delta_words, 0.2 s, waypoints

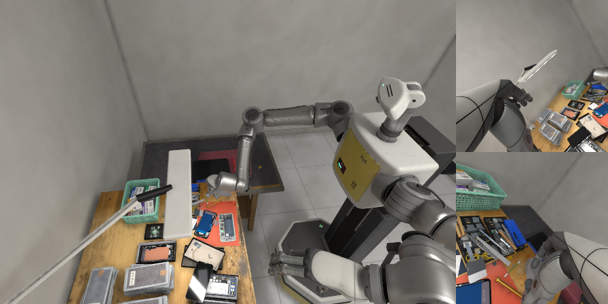R -75 1013 728, 1 100 1, -51 0 86, 11, tips 17 32 122, 18 70 124, 7 47 80, -10 43 71. L 162 580 197, -35 93 14, 87 38 -33, 104, tips 9 10 133, 25 -112 135, 6 -113 135, -11 -113 131. Camera 1124, 0 70 71, 100 0 0

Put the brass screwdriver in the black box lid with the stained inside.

R down 28 tipaway 0 open 1t500500500i499500500m500500500r500499501 L right 0
